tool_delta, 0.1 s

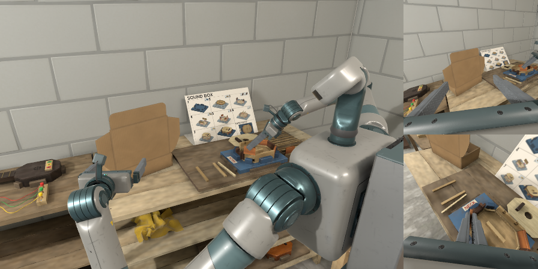R 218 609 1197, -60 77 24, 37 0 93, 7. L -259 449 777, 1 17 98, 100 -3 -1, 128. Base. Camera 737, -1 41 91, 100 2 0

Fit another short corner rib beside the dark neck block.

R491504510500500500493 L500500500 B500500500
